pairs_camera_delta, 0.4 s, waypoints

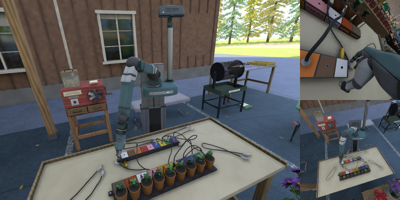R -187 349 953, -5 83 56, -19 54 -82, 45, tips 15 6 121, 15 88 122, 7 44 74. Base. Camera 712, -5 -93 -37

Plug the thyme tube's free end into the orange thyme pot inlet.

position x=-2 y=+24 z=+10 rotation rx=+0.5 ry=-0.4 rz=-0.1 grip=-1 thumb thumb_x=+0 thumb_y=+0 thumb_z=+0 index index_x=+0 index_y=+0 index_z=+0 middle middle_x=+0 middle_y=+0 middle_z=+0 | base forward=+0 left=+0 turn_left=+0.0
